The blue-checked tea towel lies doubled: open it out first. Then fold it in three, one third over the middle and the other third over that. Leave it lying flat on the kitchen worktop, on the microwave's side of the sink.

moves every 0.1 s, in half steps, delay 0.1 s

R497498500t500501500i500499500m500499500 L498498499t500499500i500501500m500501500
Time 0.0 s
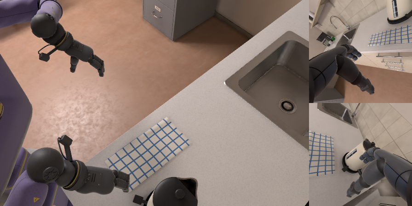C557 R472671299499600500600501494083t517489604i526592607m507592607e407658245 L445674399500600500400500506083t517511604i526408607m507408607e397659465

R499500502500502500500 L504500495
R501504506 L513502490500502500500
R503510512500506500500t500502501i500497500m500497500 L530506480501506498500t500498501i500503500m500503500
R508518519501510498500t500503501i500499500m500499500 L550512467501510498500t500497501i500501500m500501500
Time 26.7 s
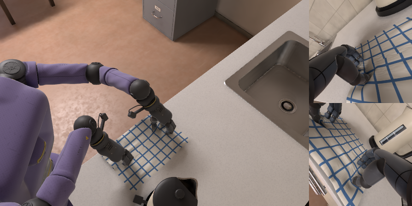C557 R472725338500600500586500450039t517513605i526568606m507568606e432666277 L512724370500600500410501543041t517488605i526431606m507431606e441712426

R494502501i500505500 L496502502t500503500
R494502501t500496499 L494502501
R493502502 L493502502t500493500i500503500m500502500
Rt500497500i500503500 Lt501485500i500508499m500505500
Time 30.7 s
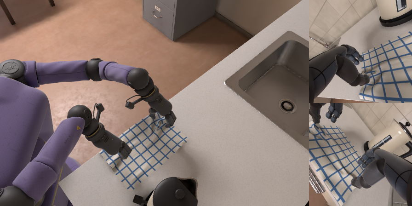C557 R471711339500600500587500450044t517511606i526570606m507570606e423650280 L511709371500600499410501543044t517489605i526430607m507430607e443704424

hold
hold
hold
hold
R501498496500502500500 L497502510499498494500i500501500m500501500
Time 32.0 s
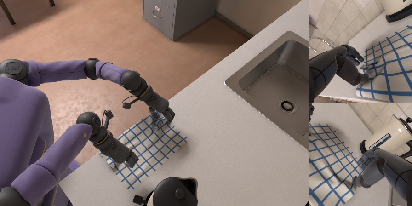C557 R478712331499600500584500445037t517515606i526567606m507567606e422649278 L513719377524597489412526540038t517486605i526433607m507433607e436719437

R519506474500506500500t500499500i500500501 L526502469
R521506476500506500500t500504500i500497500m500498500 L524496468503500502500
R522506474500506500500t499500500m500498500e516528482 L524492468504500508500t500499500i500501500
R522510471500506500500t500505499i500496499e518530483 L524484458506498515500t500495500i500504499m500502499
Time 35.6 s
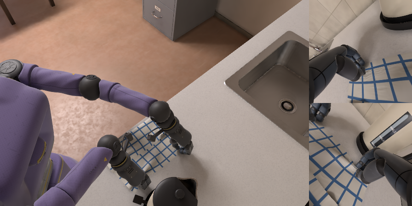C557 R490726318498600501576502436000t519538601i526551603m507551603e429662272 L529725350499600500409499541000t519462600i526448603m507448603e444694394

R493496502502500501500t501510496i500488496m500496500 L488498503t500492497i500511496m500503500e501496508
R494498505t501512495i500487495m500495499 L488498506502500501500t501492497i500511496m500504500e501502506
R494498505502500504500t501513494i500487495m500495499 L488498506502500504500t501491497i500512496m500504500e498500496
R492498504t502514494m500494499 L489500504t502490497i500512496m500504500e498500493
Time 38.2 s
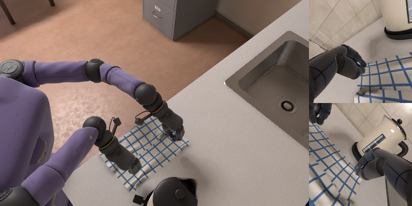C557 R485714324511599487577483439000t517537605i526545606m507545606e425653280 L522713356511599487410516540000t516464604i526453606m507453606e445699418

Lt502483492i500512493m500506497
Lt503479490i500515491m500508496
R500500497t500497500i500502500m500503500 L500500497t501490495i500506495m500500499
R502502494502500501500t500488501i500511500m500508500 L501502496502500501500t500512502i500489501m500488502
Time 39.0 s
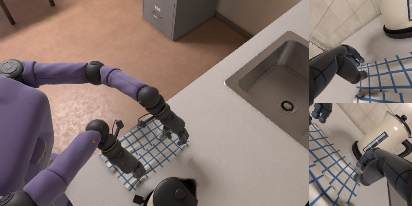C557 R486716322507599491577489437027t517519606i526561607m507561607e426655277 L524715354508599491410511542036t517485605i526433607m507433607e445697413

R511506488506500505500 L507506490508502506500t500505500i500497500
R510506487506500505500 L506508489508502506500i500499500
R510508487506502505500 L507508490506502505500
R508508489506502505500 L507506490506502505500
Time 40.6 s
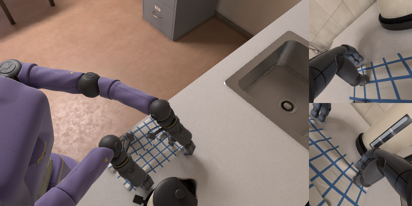C557 R492726317499600501576501436031t517517606i526563606m507563606e430662272 L529724349500600500411500545044t517490605i526430606m507430606e444692395

Rt500507499i500497500m500499500 L489504504t500493500i500504500m500502500
R495504504t501515497i500491498m500495499 L488504506t501485498i500510498m500505499
R492504504t501516496i500489497m500494499 L486504505t501484498i500512498m500507499
R491502506t502520494i500485495m500492498 L487502508t502479495i500517496m500509498
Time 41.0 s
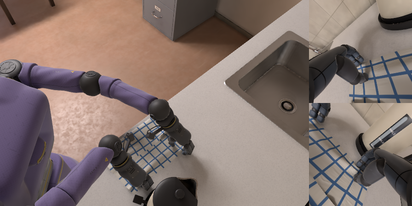C557 R491726318499600501576501435018t517526604i526560606m507560606e430662272 L528724350500600500411500545031t517480605i526434606m507434606e445692397

R491500506t502519493i500485494m500493498 L487502508503500502500t502479494i500518495m500509499
R492500504i500487495m500495499 L488500506t502483494i500516495m500508499
R493498502t501511496i500488496m500496500 L489498504t501489496i500513496m500505500
R493498502502500501500 L489498504t500492497i500512496m500504500
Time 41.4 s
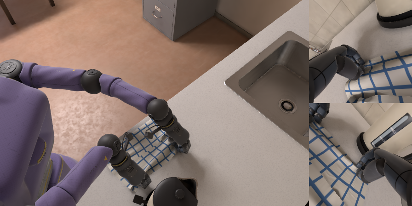C557 R490726319499600501576501435000t518539601i526552604m507552604e430662272 L527725351499600501411499545000t519461600i526448603m507448603e445693400

R492498504t502512495i500487495m500495499 L489498504t501491497i500512496m500505500
R494500505t502514494i500486494m500494498 L489498504t501489496i500513495m500505499
R494500505m500493498 L489498504500500503500i500513495m500505499
R495500504502500501500 L489500504t502487494i500514494m500506498
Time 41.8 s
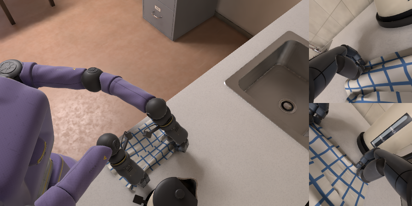C557 R489726319499600501576502435000t518539602i526551605m507551605e429662272 L525724352498600501411498545000t518461601i526450605m507450605e445694403

R495500504t502515493i500485493m500493498e500498507 L490500503500500503500m500507498
Re500498507 Lt502486494i500514494
R495500504i500485493m500492498 L493500502i500515493
R495494504498500499500t502516492m500492497 L493494502500500497500t502485493m500507497
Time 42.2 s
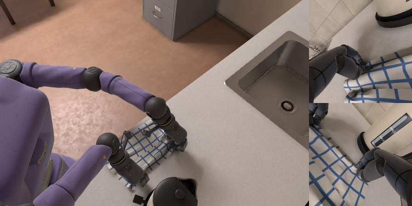C557 R489726320498600502576503435000t517539602i526551605m507551605e429661273 L524724352497600501411497545000t518461602i526450605m507450605e445694404

R494488505497500498500i500484492 L492488504498500496500i500516492m500508497
R491474508493500492500t502517492m500492497 L491474508493500492500t502484492
R487462510488498489500 L487462510488500489500
R484458515485496486500 L485458516485500486500m500508497
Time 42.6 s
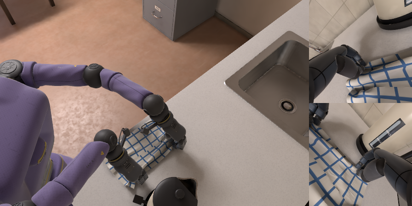C557 R488723321502600498576497436000t517538603i526550606m507550606e428659274 L523721353501600498411502545000t518461602i526451605m507451605e445694408

R482462517484496488500i500484492 L484462518485500486500
R486472515487496490500t502518491 L486472515487500490500i500516492
R490482510490498493500m500491496 L487480510490500493500
R494490505 Lt502483492
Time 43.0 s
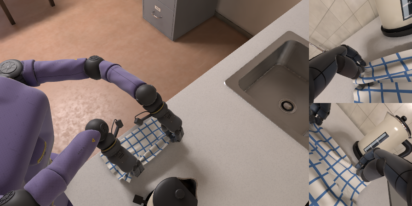C557 R485715324511599487578484439000t517539603i526550606m507550606e425654280 L521714356511599487411515544000t518461602i526451606m507451606e444696421

Lm500508496
hold
Lt502482491i500516491m500509496
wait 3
L498498499
Li500517491
hold
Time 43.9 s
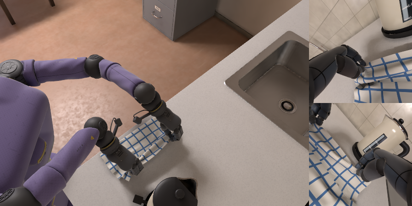C557 R485715324511599487577483439000t517539603i526550606m507550606e425654280 L521714356511599487411516544000t517461603i526451606m507451606e444696422

hold
R492494504497498498500 L494492505495500496500
R487492510494498495500 L488486513490500493500
R479488522489498492500 L479480524485500486500
R473486530484496488500 L471476531480500483500
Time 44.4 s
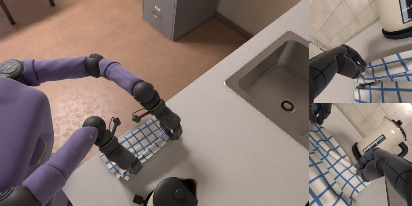C557 R484714326513598483578479440000t517539603i526550606m507550606e425653283 L519712358515597482412521543000t517461603i526452606m507451606e443699428

R469488534481494486500e502508537 L469478537476502479500
R469494534479496484500e508520539 L468486539474502478500
R471500531479496484500e510526540 L469498537474504478500e461540571
R473504530478496483500e510528540 L471506535474504478500
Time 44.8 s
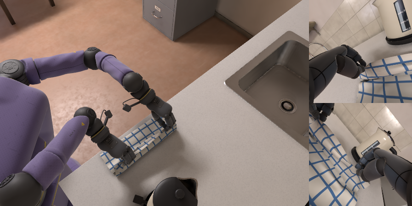C557 R479713332523593472577465446000t517539603i526550606m507550606e425654289 L514709365527591468416539539000t517461603i526452606m507452606e438705441

R472510527478496483500e511532538 L471512535475504476500
R472514527478496486500e510536543 L470518533475504476500
R475518526478496486500e509538542 L473524530475504476500
R478522523480496487500i500483491e508540539 L475530529477504478500
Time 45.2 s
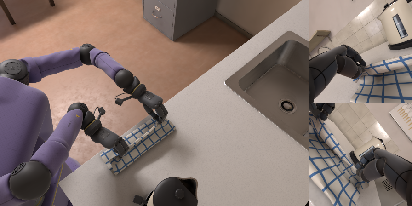C557 R474715338535584458573448456000t517539603i526550606m507550606e426659298 L508711372541577451426560532000t517461603i526452606m507452606e427714454

R481524518482498487500e501532541 L479530524482504481500
R484524515486498489500e492518544 L483528520485502484500
R487518510490500493500e491510531 L489522512490502487500
R492512504495500496500e496508519 L492516507493502492500
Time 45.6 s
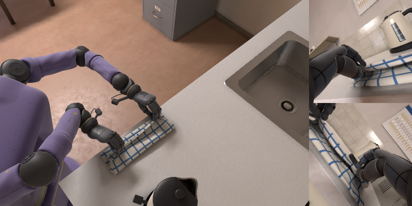C557 R470720343544573447568435467000t517539603i526550606m507550606e426666309 L504718378551561439438575523000t517461603i526452606m507452606e416727460

L496504502497500498500
L496500499
R497498498
hold
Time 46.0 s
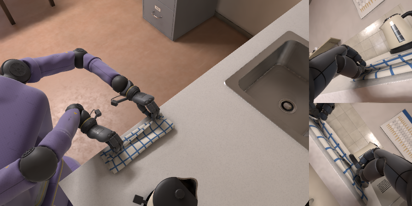C557 R469722344544572447568434467000t517539603i526550606m507550606e426666310 L503720379552559438439576522000t518461603i526452606m507452606e415728460

hold
hold
L500496497
R498498496
hold
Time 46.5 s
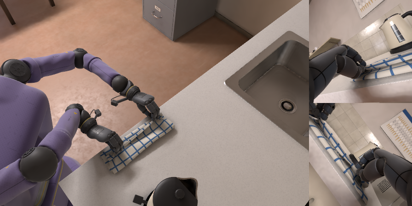C557 R469722344544572447568434467000t517539603i526550606m507550606e426666310 L504720379552559438439576522000t518461603i526452606m507452606e415728460

R498498496
hold
hold
R497496498
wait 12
Rt502513494i500487493m500494497 Lt502487494i500513493m500506497
Rt500498500i500498498m500502499 L497496498t500502500i500501498m500497499
Rt500484502i500509500m500509500 Lt499516503i500490500m500492500
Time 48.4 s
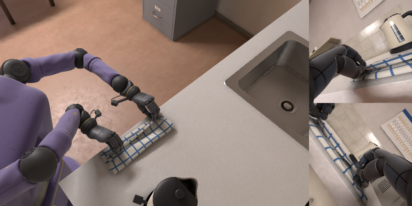C557 R469722343544572447568434467000t517539603i526550606m507550606e426666310 L504720379552559438439576522000t518461603i526452606m507452606e415728460

Rt499480503i500511501m500511501 Lt499520503i500487501m500488501
Rt499482502i500510501m500511501 Lt499519502i500489501m500488501
Rt499491501m500505501 Lt500509500m500494500
Rt500497500 Li500498500m500498500
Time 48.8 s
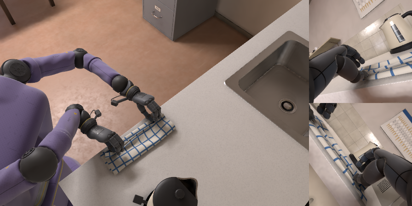C557 R469722343544572447568434467025t517520605i526561607m507561607e426666310 L504720379552559438439576522025t517480606i526439607m507439607e415728460

hold
R497496498 L497496498
R497494498 L497494498
R498494499503500500500 L498494496503500500500
R498494499506502502500 L498494496508502503500
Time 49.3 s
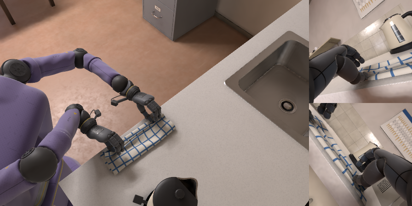C557 R469721343544572447568434467027t517519605i526561607m507561607e426666309 L504719378552559438439576523027t517481605i526438607m507438607e415727460

R498496496512504507500 L498496496514504508500
R499498494517504510500e515508471 L498496499523504512500
R499498494520504513500e523516462 L498496496529504515500
R498498493522504514500 L498496496531504516500
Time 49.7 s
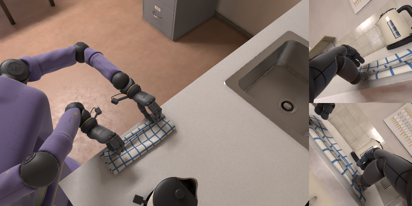C557 R469721343537581455571444458027t517519605i526561607m507561607e428667304 L504719378545572447434567535027t517481605i526439607m507439607e419716462

R498498493525504514500 L495498496530504517500
R499498494525504514500 L495498496531504519500
R499498494525504514500 L498498496531502519500
R499498494525504514500 L499498494531500519500
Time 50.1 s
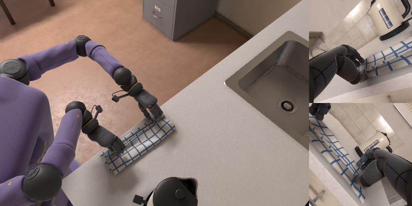C557 R469722343527591470575460447027t517519605i526561607m507561607e431668296 L503720379533587464427548549027t517481605i526439607m507439607e424706460

R498498493525502514500 L498498496530500517500
R496500495523502512500 L495498496530500517500
R493500500520502513500 L494498501525500516500
R488500509516500515500 L492498504521500516500
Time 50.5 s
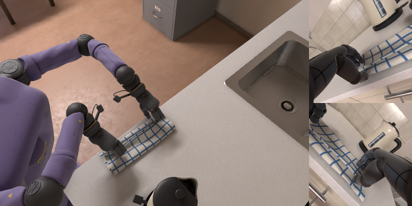C557 R469722342518597484576476440027t517519605i526561607m507561607e432669290 L503721379522596481423528557027t517481605i526439607m507439607e428701456

R485502514513500512500 L490500510516500515500
R481502518510500510500 L489502512514498515500
R480502520509500512500 L488502513511498516500
R477502520509500512500 L488500513510500513500
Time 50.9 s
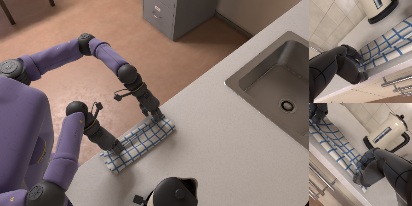C557 R465723346509599493578489439027t517519605i526561607m507561607e433671289 L501722381510599493420512559027t517481605i526439607m507439607e431698453

R478502519508500509500 L489500512509500512500
R480500517507500508500 L491500508507500510500
R484500515505500506500 L492498507505500506500
R487498510504500505500 L495496504505500504500
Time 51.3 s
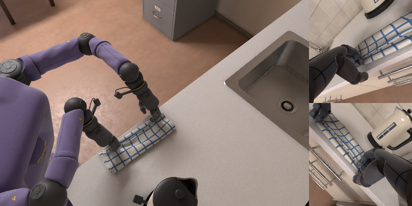C557 R461724351502600499578498438027t517519605i526561607m507561607e434673291 L499723384502600498419502559027t517481605i526439607m507439607e432696452

R491498506 L496498502503500502500
R496498499502500501500
hold
hold
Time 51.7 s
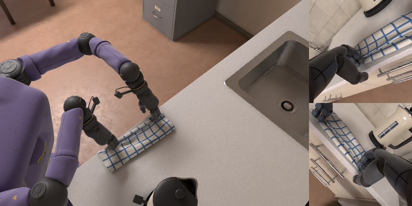C557 R460724352500600500578500438027t517519605i526561607m507561607e434674291 L498723385500600500420500559027t517481605i526439607m507439607e432696452

R498488499 L497486498
R498478499 L497476498
R501466496 L500464493
R506460489498500499500e491470496 L505460486
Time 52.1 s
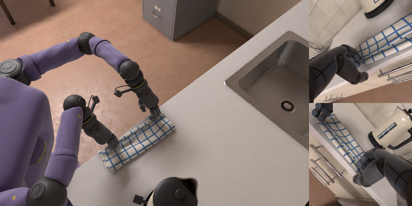C557 R460720352500600500579500438027t517519605i526561607m507561607e433672291 L499719384500600500420500559027t517481605i526439607m507439607e432694451

R517466478498500496500e488460486 L516466469498500496500
R529476469496500495500e493474480 L525478454496500495500e524486458
R539486459496500495500e502492474 L533488443496500495500
R540492457496500495500e499492474 L535490441496500495500
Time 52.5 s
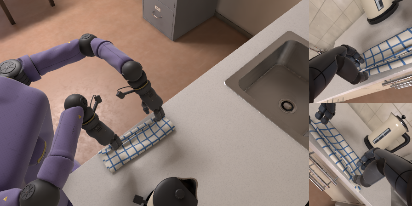C557 R465715347502600498578497438027t517519605i526561607m507561607e431666289 L503714377502600498420503559027t517481605i526439607m507439607e435691446

R529496465496500495500e495484484 L526496452496500495500
R518496479e494486491 L517496468
R507496490e497492498 L506496485
L499498494500500497500
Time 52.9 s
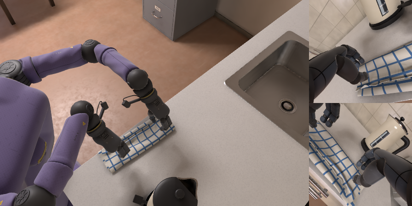C557 R472715341505600496578494438027t517519605i526561607m507561607e430663284 L509713369505600496420506559027t517481605i526439607m507439607e440691437

R497496498
hold
hold
hold
R497498500
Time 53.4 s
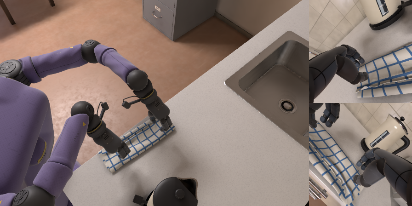C557 R472715340505600496578494438027t517519605i526561607m507561607e430663284 L509714368506600496420507559027t517481605i526439607m507439607e440691436

R499498502
hold
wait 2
R496506502500502500500t500496500i500504500m500504500 L499506502502500501500
R494516505502504501500 L500516503
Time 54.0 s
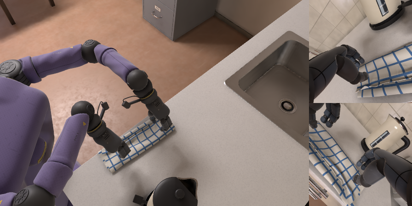C557 R472715341505600496578494438027t517519605i526562607m507562607e430663285 L509714369506600496420507559027t517481605i526439607m507439607e440691437

R495526506503506502500 L502526504500500503500
R498530503e514532505 L500530503e504512495
R497530500502502501500e513532502 L499530502502500501500e501514498
R496526499 L497524498
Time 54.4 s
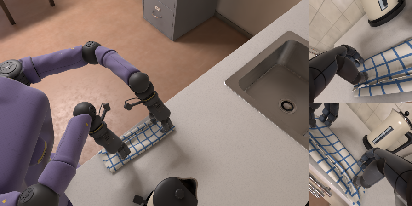C557 R471720342504600497576495436034t517515605i526565607m507565607e432667286 L510719370504600496420506559027t517481605i526439607m507439607e440693437

R497518498 L497518498
R498510499 L498508499
R501506498 L500502500
R505500496500498500500 L504500498500498500500
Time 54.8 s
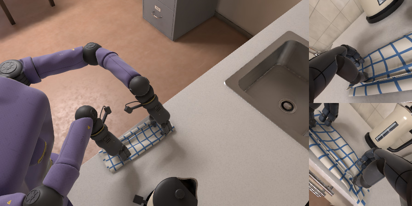C557 R471725342503600498576496435035t516515605i526565607m507565607e433670286 L510723370504600497420505559027t517481605i526439607m507439607e440695437

R514500491500496500500t501499501 L511500496500496500500
R525500486498494499500 L518500496500494500500t499500501
R529500485498494499500 L521500496500494500500t499499501
R529500485500494500500 L521500496501494498500
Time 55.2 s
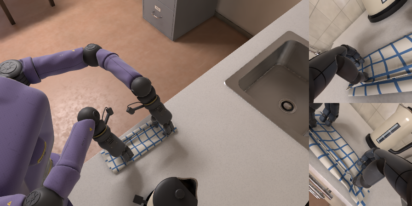C557 R474725341503600498578496438037t516513606i526565607m507565607e433670284 L512723369504600497418505557027t517482605i526439607m507439607e441695435

R527500488500494500500t501502500 L520500497501494498500
R523500490498494499500 L517500498500494500500
R513494492t501503500 L508494499
R504484495t501503499 L501484498
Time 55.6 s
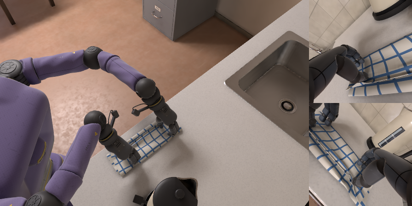C557 R481725339503600497581496441037t517513606i526565607m507565607e434671282 L517723369504600497415505553027t516481606i526439607m507439607e442694430

R500464497 L498464499t500499499
R497448498 L497448498
R496452499t500499500 L497450498
R497464500e493482502 L496464499t500501500
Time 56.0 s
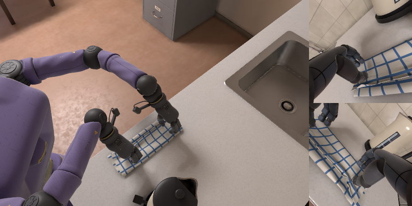C557 R481719338504600497581495441034t517516605i526565607m507565607e433668282 L518717368504600497415505553026t516480606i526439607m507439607e442692430

R498480499 L497482500
hold
hold
hold
R508502509502498501500i500501500m500501500 L504500508500504500500t500502500i500499500m500499500
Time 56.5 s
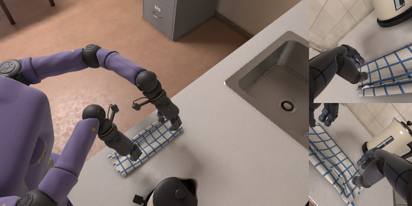C557 R481714338504600497581495441035t517515605i526565607m507565607e432666282 L517713368504600497415505553026t516481605i526439607m507439607e442689429

R522506521t500498500 L511506518502512501500t500505500i500496500m500496500
R536512535502496501500i500501500m500501500e510536543 L521514531502520504500
R544518541502496501500i500501500m500501500e513554552 L525518539502524504500t500505500i500495500m500495500
R538524536502496501500i500501500m500501500e511554551 L522522534503522502500
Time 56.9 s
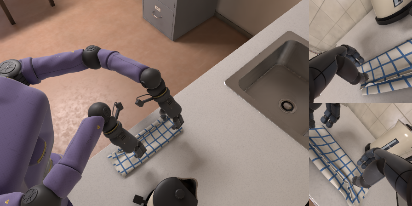C557 R487716344502600498582497443037t517514605i526566607m507566607e433672290 L521715374502600498421503562034t516485605i526435607m507435607e443691427

R525524526502496501500e507544538 L512524524502516501500
R510524513e506536519 L502524511502508501500
R499526504e505530506 L496524505
R496518499 L494518501
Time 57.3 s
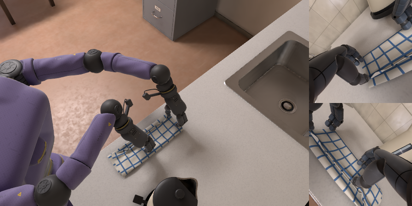C557 R492722349501600499583498445038t517513605i526567607m507567607e435680295 L524721378501600499428502569039t516487605i526433607m507433607e443693426

R496510499 L494510501
hold
hold
Lt501500500
